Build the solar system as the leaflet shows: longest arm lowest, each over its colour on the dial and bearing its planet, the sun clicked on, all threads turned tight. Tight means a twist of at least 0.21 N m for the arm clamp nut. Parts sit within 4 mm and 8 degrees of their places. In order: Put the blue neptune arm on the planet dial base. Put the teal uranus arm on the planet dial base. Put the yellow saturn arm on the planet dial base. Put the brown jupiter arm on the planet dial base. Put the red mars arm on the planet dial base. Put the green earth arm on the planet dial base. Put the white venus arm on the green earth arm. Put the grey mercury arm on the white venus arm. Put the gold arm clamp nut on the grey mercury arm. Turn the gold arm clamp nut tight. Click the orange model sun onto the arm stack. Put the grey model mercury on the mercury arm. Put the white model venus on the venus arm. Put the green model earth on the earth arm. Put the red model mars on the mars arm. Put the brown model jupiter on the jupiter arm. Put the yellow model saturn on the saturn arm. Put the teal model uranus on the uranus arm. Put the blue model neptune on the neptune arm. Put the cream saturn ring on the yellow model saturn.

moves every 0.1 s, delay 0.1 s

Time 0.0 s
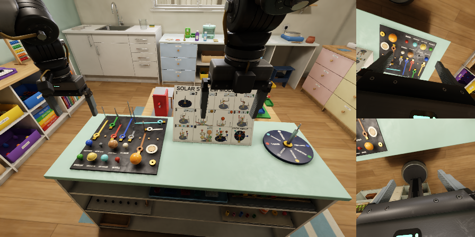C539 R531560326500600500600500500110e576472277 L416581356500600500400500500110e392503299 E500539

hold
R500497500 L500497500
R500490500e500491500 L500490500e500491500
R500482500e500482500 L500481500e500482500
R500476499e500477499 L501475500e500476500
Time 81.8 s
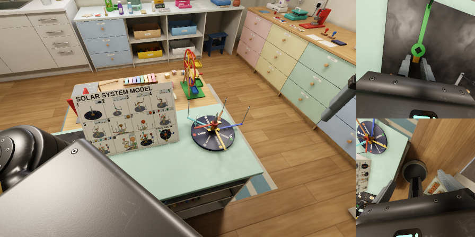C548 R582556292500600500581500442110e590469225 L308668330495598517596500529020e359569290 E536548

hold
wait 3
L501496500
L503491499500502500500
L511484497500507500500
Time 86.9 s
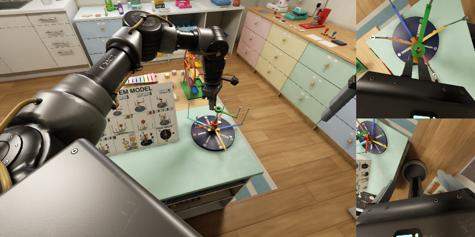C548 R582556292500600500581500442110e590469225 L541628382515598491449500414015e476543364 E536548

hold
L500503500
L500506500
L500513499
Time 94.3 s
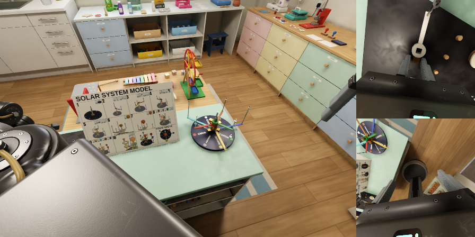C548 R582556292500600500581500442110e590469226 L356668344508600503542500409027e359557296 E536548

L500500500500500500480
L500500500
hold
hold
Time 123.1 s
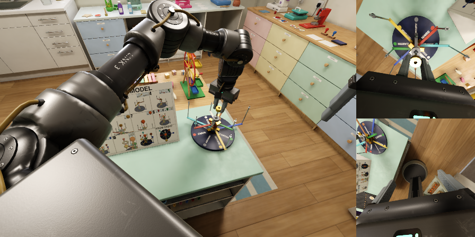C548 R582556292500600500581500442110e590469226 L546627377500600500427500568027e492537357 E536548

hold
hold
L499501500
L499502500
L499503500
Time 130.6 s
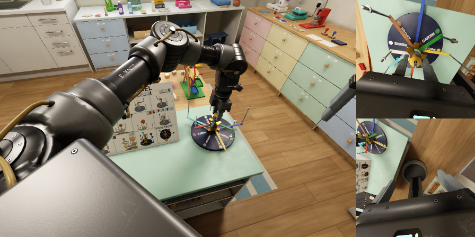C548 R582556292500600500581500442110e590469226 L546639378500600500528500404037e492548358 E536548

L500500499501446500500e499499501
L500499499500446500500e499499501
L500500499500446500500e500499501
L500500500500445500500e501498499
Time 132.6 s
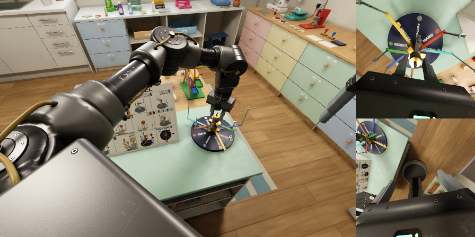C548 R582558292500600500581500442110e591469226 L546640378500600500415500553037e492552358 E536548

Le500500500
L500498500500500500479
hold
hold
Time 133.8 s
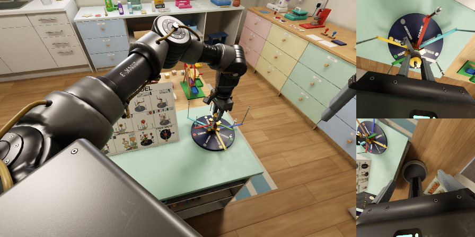C548 R582556292500600500581500442110e590469226 L546639378500600500475500597027e493545357 E536548

L500500500500556500500
L500501499500556501500e502500499
L500501499500556500500
L500501499499556500500e500501500
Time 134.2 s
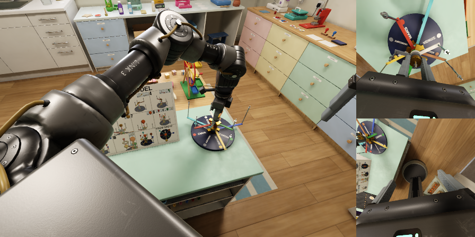C548 R582556292500600500581500442110e590469226 L546639378500600500552500585027e494542356 E536548

L500501499500557500500e500501500
L500501499500556500500e500501500
L499501498500555501500e500500500
L499501498500556501500e501503500
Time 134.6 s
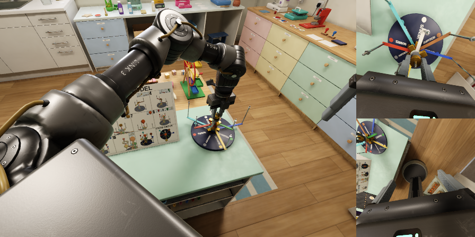C548 R582556292500600500581500442110e590469225 L546639378500600500598500522027e494542356 E536548

L499501498499556501500e501503500
L499501498499556500500e500501500
L499501498499557501500e500500500
L499501498500557501500e501503500
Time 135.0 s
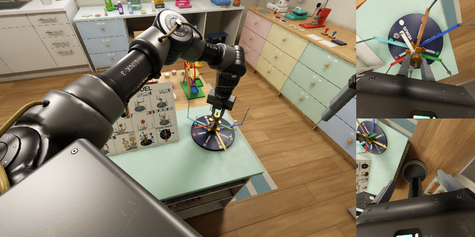C548 R582556292500600500581500442110e590469225 L546639378501600500583500445027e494542356 E536548

L498501499499556501500
L498501499499556501500e500500500
L498501499500556500500e500501500
L498501499500556500500e498501501
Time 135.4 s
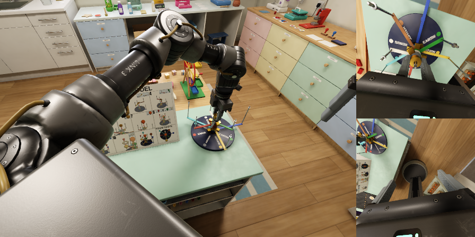C548 R582556292500600500581500442110e590469226 L546639378500600500517500401027e494542356 E536548

L498501499500556501500e500501500
L498501500500555501500e501504500
L498501500500555501500e501503500
L498501500500556500500
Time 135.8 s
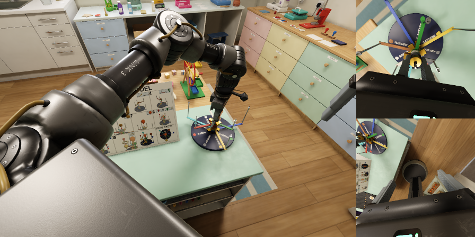C548 R582556292500600500581500442110e590469225 L546639378500600500442500419027e494542356 E536548

L498501500500557500500
L498501500500553501500
L499501500500533501500
L499501500500514501500
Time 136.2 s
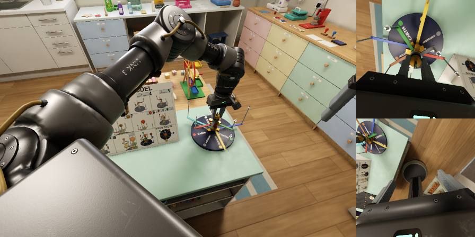C548 R582556292500600500581500442110e590469226 L546639378500600500402500481027e495539356 E536548

hold
hold
L499501500500499500510
hold
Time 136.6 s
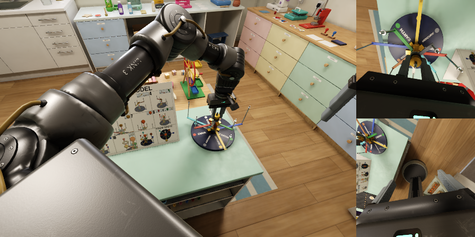C548 R582556292500600500581500442110e590469226 L546639378500600500401500487027e496539355 E536548

hold
hold
L500499501500496500500
L500499500500478500500
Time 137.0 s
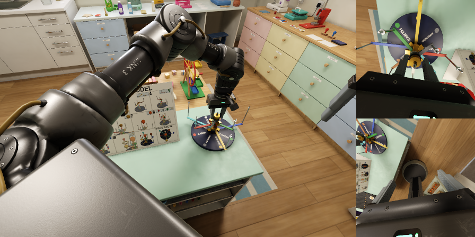C548 R582556292500600500581500442110e590469226 L546640378500600500401500486037e496539355 E536548

L500499500500458500500
L500500500500447500500
L500500500500445500500
L500500500500446500500
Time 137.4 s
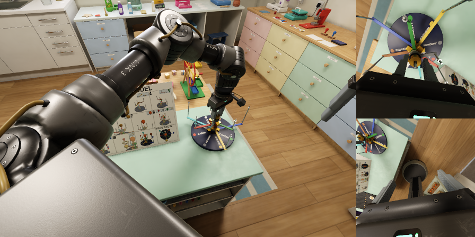C548 R582556292500600500581500442110e590469226 L546639378500600500426500433037e494542356 E536548

L500500500500446500500
L500500500500445501500
L500500500500445501500
L500500499500446500500
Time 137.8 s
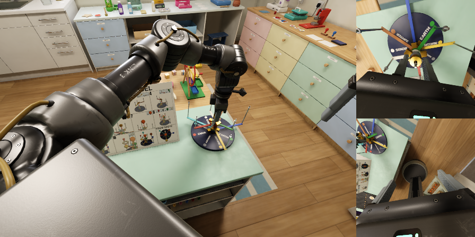C548 R582556292500600500581500442110e590469226 L546639378500600500494500400037e493547358 E536548

L500500500501445500500e498504502
L499500500501445500500e499500500
L500499500500445500500e500501499
L500500499500445500500e500501500
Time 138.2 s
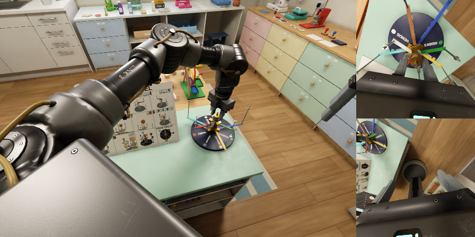C548 R582556292500600500581500442110e590469225 L546639378500600500566500425037e492550358 E536548

L500501499500445500500e500500500
L500500500500446500500e500499500
L500500500500446500500e501497499
L500499500500445500500
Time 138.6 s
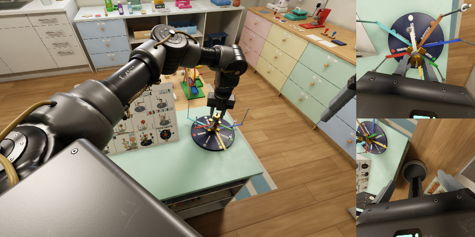C548 R582557292500600500581500442110e590469226 L546640378500600500600500494037e492550358 E536548

L500499500501445500500e499500501
L500500500500445500500e500499500
L500500500500446500500e501498499
L500500500500445500500e501499499
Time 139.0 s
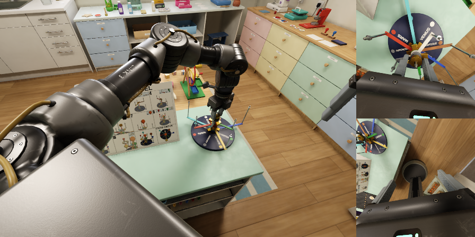C548 R582556292500600500581500442110e590469225 L546639378500600500575500566037e492549358 E536548

L500500500500445500500
L500500500500445500500e500502500
L500501499500446500500e501498499
L500499500500445500500e501496499
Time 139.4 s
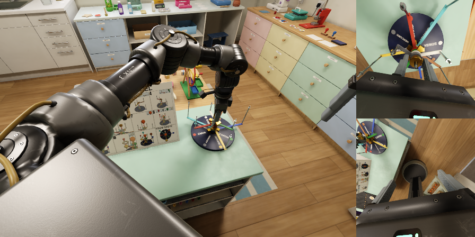C548 R582556292500600500581500442110e590469226 L546639378500600500506500600037e492550358 E536548

L500499499500445500500e500499500
L499500500500445500500e499500501
L500501500500449500500e500500501
L500499500500467500500
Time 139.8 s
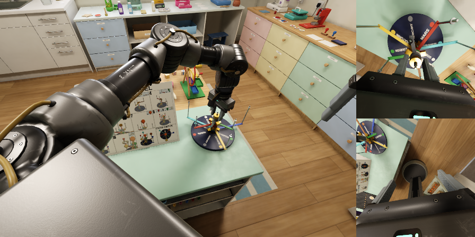C548 R582556292500600500581500442110e590469226 L546639378500600500434500575037e492549358 E536548

hold
L500500500500498500500
L500500500500500500479
hold
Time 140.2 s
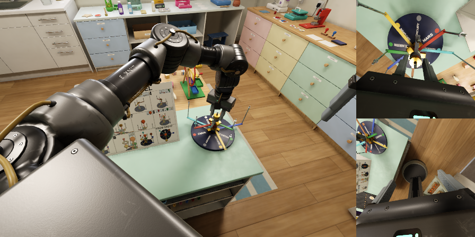C548 R582556292500600500581500442110e590469226 L546639378500600500420500560037e492549358 E536548

hold
hold
L500500500500504500500
L500500500500522500500
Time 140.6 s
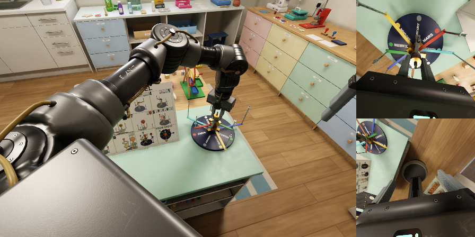C548 R582556292500600500581500442110e590469226 L546639378500600500420500560027e492549358 E536548

L500500500500542500500
L500500500500552500500
L500500500500554500500
L500500500500554500500e504487497
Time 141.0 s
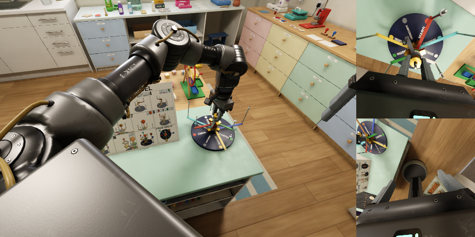C548 R582556292500600500581500442110e590469226 L546639378500600500467500595027e493547357 E536548

L500500500500555500500
L500500499500555500500e502492498
L500500499500555500500e501498499
L500500499500554500500e500500500
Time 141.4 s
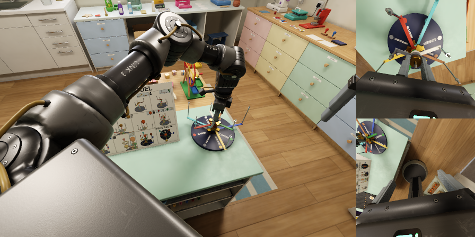C548 R582556292500600500581500442110e590469226 L546639378500600500543500590027e494543356 E536548

L500500499500555500500e502500499
L500500499500555500500e502501499
L500500499500555500500e500501500
L499500498500555501500e500500500
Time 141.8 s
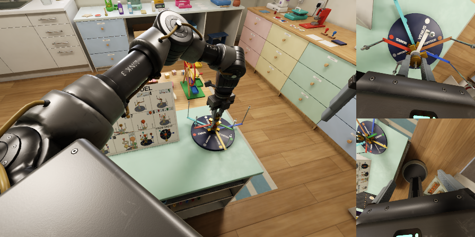C548 R582556292500600500581500442110e590469226 L546639378500600500594500533027e494542356 E536548

L499500498500555501500e500500500
L499500498500555501500e500500500
L499500498499555501500e500500500
L499500498499555501500e500500500
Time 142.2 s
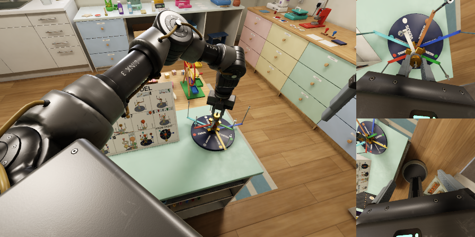C548 R582556292500600500581500442110e590469225 L546639378500600501590500457027e494542356 E536548

L498500499500555501500e500500500
L498500499500555501500e500500500
L498500499500554501500e500500500
L498500499500554501500e499502501
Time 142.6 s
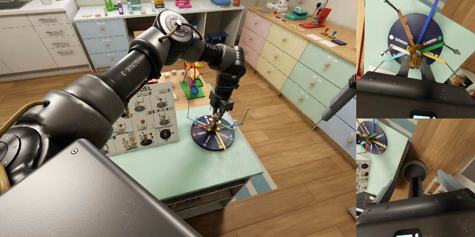C548 R582556292500600500581500442110e590469225 L546639378501600500533500405027e494542356 E536548

L498500499500554501500e499502501
L498500499500555501500
L498500500500555501500e501498499
L498500500500555501500
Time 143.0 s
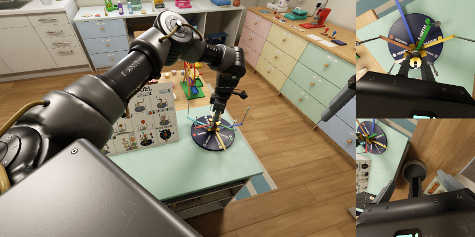C548 R582556292500600500581500442110e590469226 L547640378500600500456500410027e494542356 E536548

L498500500500554501500
L498500500500555500500
L498500500500552500500
L498500500500533501500
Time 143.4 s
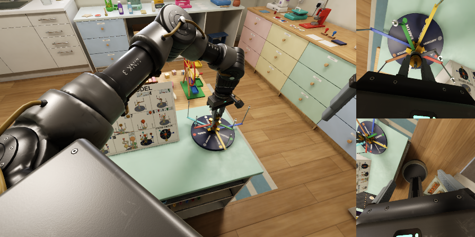C548 R582556292500600500581500442110e590469226 L546639378500600500406500466027e496539355 E536548

L499500500500513501500
hold
hold
hold
L499500500500500500510
